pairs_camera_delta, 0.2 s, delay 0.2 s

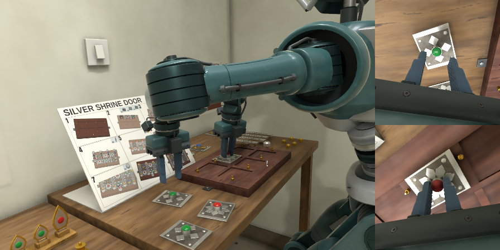R 143 100 992, -5 94 35, 84 -15 52, 20. L -46 140 757, 6 98 21, 83 -17 53, 38. Base. Camera 359, -5 -98 -21

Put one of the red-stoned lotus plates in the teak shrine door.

R: position x=+1 y=+7 z=+1 grip=-20 | L: position x=+0 y=+0 z=+0 | base forward=+0 left=+0 turn_left=+0.0
